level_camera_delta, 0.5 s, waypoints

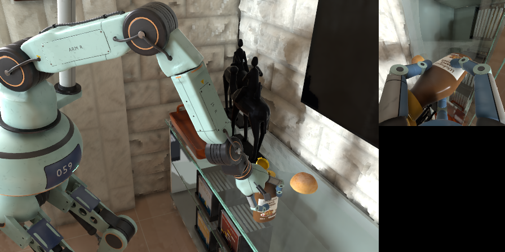R 238 652 775, 59 78 22, -81 55 23, 49, tips 0 -31 145, 27 12 145, -31 19 146. Camera 1272, 0 47 88, 100 0 0

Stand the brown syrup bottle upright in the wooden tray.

R488440531500494500485t500513496i483501496m521484491
